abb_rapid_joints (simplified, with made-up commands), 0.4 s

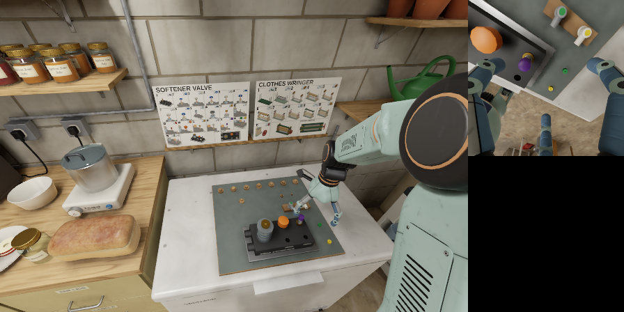R joints 20 17 114 3 43 65, 401 -147 140, 0 0 -100, 5 -100 0, 123, tips 0 -69 147, 60 35 147, -60 35 147. Torso joints 291. Base. Camera 56 197 704, 77 -12 -63, -15 -99 0
MoveAbsJ [19.9,16.8,113.6,3.3,43.3,64.9], v10, fine, tool0;
g_MoveTo 122.5;
Set_thumb [0.0,-69.0,146.6];
Set_index [60.3,34.8,146.8];
Set_middle [-59.9,34.7,146.8];
Set_torso [291.2];
Set_base [0.0,0.0,0.0];

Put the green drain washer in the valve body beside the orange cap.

MoveAbsJ [21.6,17.9,112.6,3.7,43.2,71.2], v40, fine, tool0;
g_MoveTo 94.5;
Set_thumb [0.0,-59.9,146.8];
Set_index [44.3,25.4,146.9];
Set_middle [-44.2,26.0,146.9];
Set_base [-0.1,0.0,0.0];
